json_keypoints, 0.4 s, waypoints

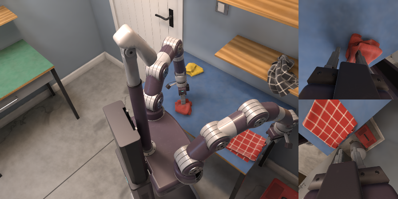R 544 -208 902, 2 9 -100, 98 -18 0, 30. L 333 332 789, -2 -21 -98, -42 -89 20, 51. Base. Camera -210 -591 2066, 21 62 -76, 90 -42 -9
{"right": {"points": [542.1, -219.3, 1021.4, 519.3, -203.9, 902.0, 568.4, -212.8, 901.9]}, "left": {"points": [335.5, 356.9, 905.8, 318.4, 300.2, 795.6, 347.8, 363.1, 781.5]}, "base": [0.0, 0.0, 0.000]}

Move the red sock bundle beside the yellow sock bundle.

{"right": {"points": [542.1, -219.4, 1021.2, 519.3, -203.9, 901.8, 568.5, -212.9, 901.7]}, "left": {"points": [340.6, 367.4, 907.2, 318.2, 298.8, 804.5, 348.1, 362.5, 782.0]}, "base": [0.3, 0.3, 0.000]}
